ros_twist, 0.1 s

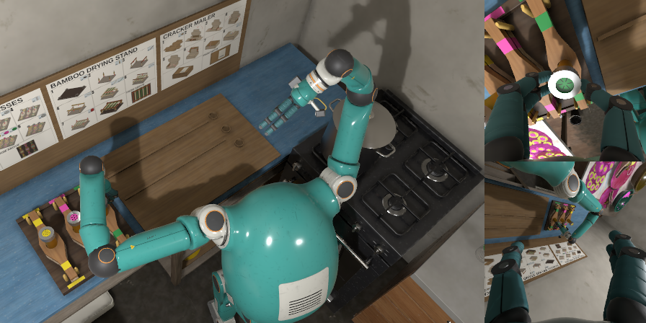R 182 36 636, 0 67 -75, -64 57 51, 126, tips 0 -75 146, 12 74 147, -12 74 147. L 344 523 142, 2 1 -100, -17 -99 -1, 39, tips 0 29 145, 12 -27 146, -12 -27 146. Base. Camera -459 524 1600, 46 -31 -83, -37 -92 13

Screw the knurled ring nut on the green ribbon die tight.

right_twist: {linear: {x: 0.000, y: 0.000, z: 0.000}, angular: {x: 0.00, y: 0.00, z: 0.00}}
right_gripper: {position: 0.126}
right_thumb: {thumb_x: 0.000, thumb_y: 0.000, thumb_z: 0.000}
right_index: {index_x: 0.000, index_y: 0.000, index_z: 0.000}
right_middle: {middle_x: 0.000, middle_y: 0.000, middle_z: 0.000}
left_twist: {linear: {x: 0.006, y: 0.005, z: -0.001}, angular: {x: -0.03, y: -0.06, z: -2.24}}
left_gripper: {position: 0.024}
left_thumb: {thumb_x: 0.000, thumb_y: 0.000, thumb_z: 0.000}
left_index: {index_x: 0.000, index_y: 0.000, index_z: 0.000}
left_middle: {middle_x: 0.000, middle_y: 0.000, middle_z: 0.000}
cmd_vel: {linear: {x: 0.000, y: 0.000}, angular: {z: 0.00}}
